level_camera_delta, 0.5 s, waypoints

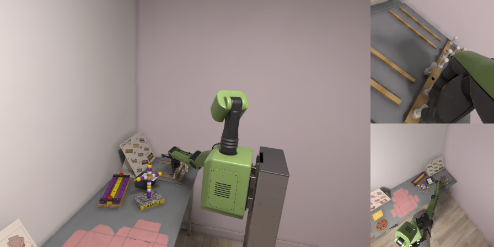R -37 813 1580, 0 100 0, 17 0 98, 9, tips 15 30 124, 15 64 125, 6 43 74, -10 40 66. Base. Camera 895, 2 26 96, 100 -6 0

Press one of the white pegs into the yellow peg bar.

R501506498500500500501t500500500i500500500m500500499r500500499 B500500500
